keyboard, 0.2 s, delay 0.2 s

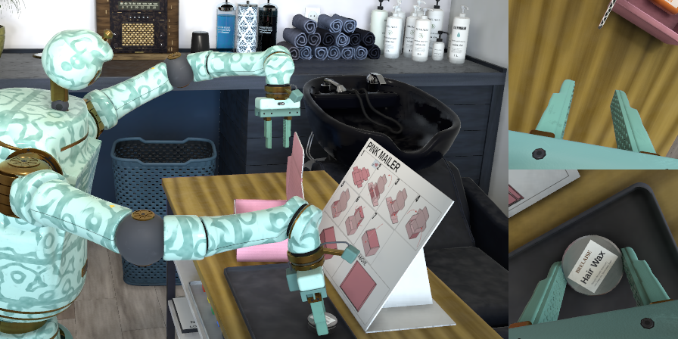R 157 719 1251, 26 96 -2, -3 -1 -100, 56. L 83 552 1867, 4 99 -13, -94 -1 -33, 38. Base. Camera 741, 1 32 95, 100 -4 0

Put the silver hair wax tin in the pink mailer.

R> a13 r30 w26 x3
